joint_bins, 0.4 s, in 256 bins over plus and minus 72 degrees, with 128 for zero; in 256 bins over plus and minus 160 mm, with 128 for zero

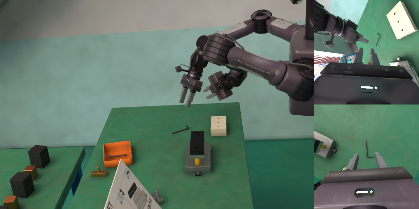R joints 101 39 -111 84 -51 10 -88, 629 -148 140, 30 32 -90, 73 -69 0, 50. L joints 118 15 -117 121 -43 -39 -111, 496 -80 224, 71 -41 -57, -49 29 -82, 21. Torso joints 766. Base. Camera -62 1782 1053, 36 -84 -41, -93 -35 -9

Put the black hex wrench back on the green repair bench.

132 130 130 130 123 130 129 115 128 128 127 128 129 128 128 48 129 128 128 128
